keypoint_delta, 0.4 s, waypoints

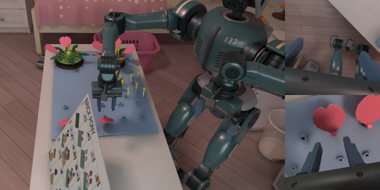R -65 781 908, 0 100 7, -98 1 -20, 43. L 271 601 656, 0 100 0, -64 0 77, 110. Base. Camera 858, 6 61 79, 99 -10 0

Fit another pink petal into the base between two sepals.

R499503499501500500501501500 L500500500 B500500500
